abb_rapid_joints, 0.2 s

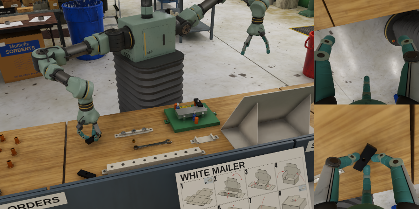R joints 89 89 -102 111 -122 94 -24, 338 -509 42, -1 0 -100, -96 -30 0, 27, tips 0 -26 147, 17 10 145, -16 10 146. L joints -10 121 5 106 -89 91 -100, 375 475 235, 0 0 -100, 0 -100 0, 142, tips 0 82 147, 71 -41 147, -71 -41 147. Torso joints 371. Base. Camera 1321 -791 788, -72 46 -52, 56 83 -3
T_ROB_R: MoveAbsJ [89.2,89.5,-101.7,110.6,-122.3,93.8,-23.7], vmax, fine, tool0;
T_ROB_R: g_MoveTo 26.7;
T_ROB_R: Set_thumb [0.0,-25.9,147.0];
T_ROB_R: Set_index [17.0,10.1,145.4];
T_ROB_R: Set_middle [-15.6,9.9,145.6];
T_ROB_L: MoveAbsJ [-10.2,120.5,5.1,106.1,-89.2,91.0,-100.0], vmax, fine, tool0;
T_ROB_L: g_MoveTo 142.1;
T_ROB_L: Set_thumb [0.0,82.0,146.6];
T_ROB_L: Set_index [71.1,-41.0,146.5];
T_ROB_L: Set_middle [-71.1,-41.0,146.5];
Set_torso [370.6];
Set_base [0.0,0.0,0.0];

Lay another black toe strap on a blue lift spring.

T_ROB_R: MoveAbsJ [89.6,87.6,-100.5,115.4,-123.6,96.3,-22.1], vmax, fine, tool0;
T_ROB_R: g_MoveTo 11.5;
T_ROB_R: Set_thumb [0.0,-18.8,144.4];
T_ROB_R: Set_index [16.5,5.2,144.4];
T_ROB_R: Set_middle [-15.6,5.3,144.6];
T_ROB_L: MoveAbsJ [-10.3,120.5,5.2,106.1,-89.2,91.0,-100.0], vmax, fine, tool0;
Set_base [0.0,-0.1,0.0];
